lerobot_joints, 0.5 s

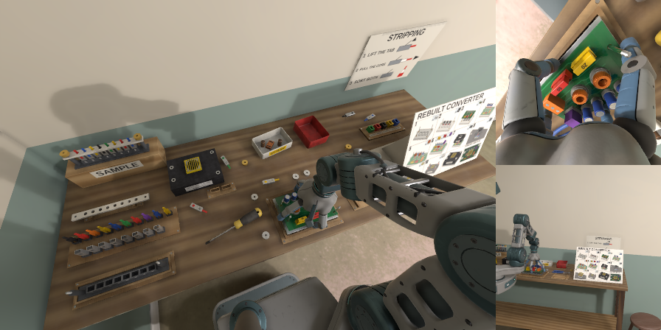R joints -34 -49 8 132 0 40 -5, 233 377 48, 0 1 -100, 3 100 1, 114, tips 0 -56 160, 98 0 156, 0 77 161, -98 0 155. Torso joints 579. Base. Head 70 58. Camera -36 228 696, 18 50 -85, 94 -34 0
{"j1.pos": -34.1, "j2.pos": -48.7, "j3.pos": 8.0, "j4.pos": 131.9, "j5.pos": 0.0, "j6.pos": 39.8, "j7.pos": -5.3, "grip.pos": 71, "thumb_x.pos": 0.0, "thumb_y.pos": -55.6, "thumb_z.pos": 160.1, "index_x.pos": 97.8, "index_y.pos": 0.0, "index_z.pos": 155.6, "middle_x.pos": 0.0, "middle_y.pos": 77.1, "middle_z.pos": 161.2, "ring_x.pos": -98.3, "ring_y.pos": 0.0, "ring_z.pos": 155.2, "t1.pos": 578.7, "forward.pos": 0.0, "left.pos": 0.0, "turn_left.pos": 0.0, "pan.pos": 69.9, "tilt.pos": 58.0}

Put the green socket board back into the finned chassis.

{"j1.pos": -34.3, "j2.pos": -48.5, "j3.pos": 8.6, "j4.pos": 131.6, "j5.pos": 0.0, "j6.pos": 39.8, "j7.pos": -5.3, "grip.pos": 78, "thumb_x.pos": 0.0, "thumb_y.pos": -67.0, "thumb_z.pos": 159.5, "index_x.pos": 101.8, "index_y.pos": 0.0, "index_z.pos": 153.9, "middle_x.pos": 0.0, "middle_y.pos": 83.2, "middle_z.pos": 161.3, "ring_x.pos": -100.9, "ring_y.pos": 0.0, "ring_z.pos": 154.0, "t1.pos": 578.5, "forward.pos": -0.1, "left.pos": 0.0, "turn_left.pos": 0.0, "pan.pos": 69.8, "tilt.pos": 58.0}
